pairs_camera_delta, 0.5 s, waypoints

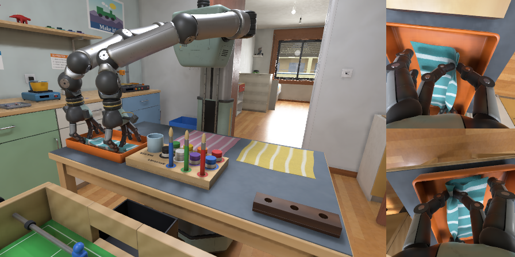R -443 43 832, 2 92 39, 46 -36 81, 1, tips 0 -10 146, 23 77 145, 0 8 148, -23 87 141. L -271 65 756, 3 92 38, -45 35 -82, 0, tips 0 19 144, 23 -78 145, 0 2 144, -23 -77 145. Base. Camera 318, 2 -96 -29

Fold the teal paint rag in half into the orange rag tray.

R: position x=+0 y=+1 z=+0 rotation rx=-0.1 ry=+0.0 rz=+0.1 grip=-1 thumb thumb_x=+0 thumb_y=+15 thumb_z=-8 index index_x=+0 index_y=+4 index_z=-2 middle middle_x=+0 middle_y=-23 middle_z=-12 ring ring_x=+0 ring_y=+4 ring_z=-3 | L: position x=+0 y=+2 z=-2 rotation rx=-0.1 ry=+0.0 rz=+0.0 thumb thumb_x=+0 thumb_y=-11 thumb_z=-4 index index_x=+0 index_y=-4 index_z=-1 middle middle_x=+0 middle_y=+14 middle_z=-9 ring ring_x=+0 ring_y=-4 ring_z=-2 | base forward=+0 left=+0 turn_left=+0.0
